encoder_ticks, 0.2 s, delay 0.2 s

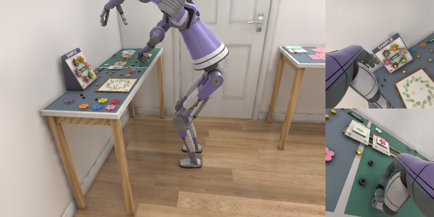R joints 85 47 -97 137 14 -98 106, 388 -131 815, 4 -1 -100, 96 -26 5, 3, tips 18 33 106, 18 59 108, 6 44 64, -11 42 57. L joints 45 106 17 123 101 -78 37, 399 325 1180, 0 0 -100, -100 0 0, 96, tips 15 12 123, 21 -106 124, 4 -106 125, -13 -107 122. Torso joints 410. Base. Camera -70 1551 1346, 17 -86 -48, -99 -16 -5
3015,2588,948,3606,2210,936,3255,3,18,33,106,18,59,108,6,44,64,-11,42,57,2556,3259,2238,3451,3195,1159,2473,96,15,12,123,21,-106,124,4,-106,125,-13,-107,122,410,0,0,2048

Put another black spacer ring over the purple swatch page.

3034,2585,951,3619,2234,914,3266,0,18,34,105,19,54,106,7,44,64,-10,41,58,2556,3258,2237,3452,3193,1159,2473,96,15,12,123,21,-106,124,4,-106,125,-13,-107,122,411,0,0,2048
